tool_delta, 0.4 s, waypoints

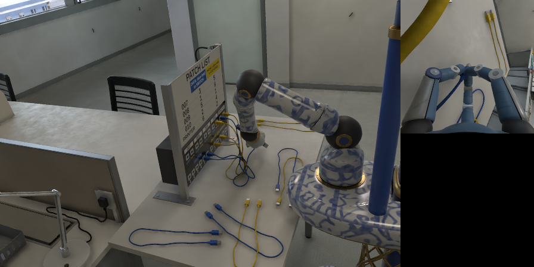R 174 885 1512, 23 62 75, 92 -38 4, 7, tips 0 -14 144, 6 3 141, -12 9 145. Base. Camera 938, -6 47 88, 99 12 0

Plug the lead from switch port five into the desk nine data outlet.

R534515454506501496493t500511494i494498497m514485489 B500500500
